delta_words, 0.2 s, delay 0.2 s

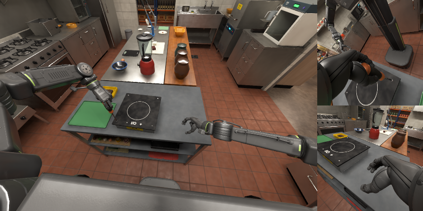R 153 551 274, -52 85 -5, -11 -1 99, 44, tips 13 11 105, 20 68 105, 6 68 105, -8 34 55, -18 33 50. L -290 470 368, 0 100 0, -80 0 60, 25, tips 14 -19 104, 20 -56 105, 5 -57 105, -9 -36 47, -18 -35 43. Base. Head 6 51. Camera 724, 0 78 62, 100 0 0

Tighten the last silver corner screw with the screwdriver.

R right 0t500500500i500500500r500500499l500500500 L up 7 ccw 2 close 15t501481495i499509497m500511496r500500500l500500500 B500500500
